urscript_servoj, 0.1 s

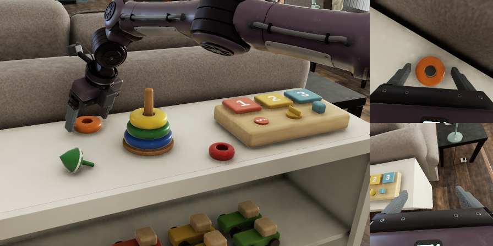R joints 61 109 -31 142 -64 7 -42, 422 -322 243, 67 10 -73, 2 -99 -13, 110. L joints 94 37 -122 32 -54 16 -59, 699 523 24, 36 17 -92, 43 -90 0, 92. Torso joints 523. Camera -239 738 462, 81 -41 -42, -43 -90 5
servoj([1.0728, 1.9061, -0.5477, 2.4710, -1.1257, 0.1193, -0.7284]) # right
rq_move(0) # right
servoj([1.6445, 0.6458, -2.1354, 0.5567, -0.9375, 0.2809, -1.0267]) # left
rq_move(41) # left
set_torso([0.523])

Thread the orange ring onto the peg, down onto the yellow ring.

servoj([1.6366, 0.6475, -2.1323, 0.5588, -0.9290, 0.2764, -1.0238]) # left
